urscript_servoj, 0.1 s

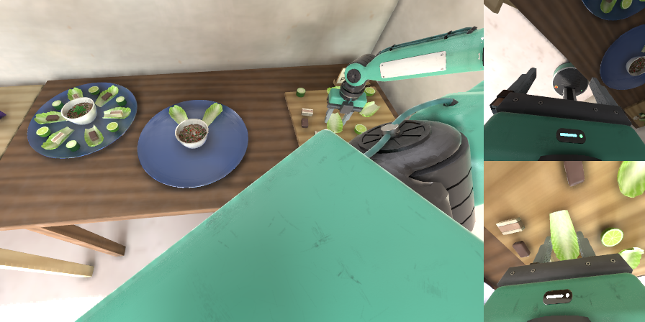R joints 48 105 -85 105 91 -52 51, 306 -665 46, 0 0 -100, -78 -62 0, 50. L joints 104 40 -90 94 101 -98 55, 609 202 350, 0 0 -100, 0 -100 0, 110. Torso joints 686. Head -40 58. Camera 107 -47 643, 40 -34 -85, -64 -77 0
servoj([0.8299, 1.8290, -1.4893, 1.8258, 1.5887, -0.9028, 0.8959]) # right
rq_move(140) # right
servoj([1.8098, 0.6977, -1.5624, 1.6433, 1.7661, -1.7175, 0.9612]) # left
rq_move(0) # left
set_torso([0.686])
set_head([-0.6996, 1.0106])

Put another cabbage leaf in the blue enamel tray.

servoj([0.8403, 1.8603, -1.4555, 1.8480, 1.6079, -0.9464, 0.8845]) # right
rq_move(146) # right
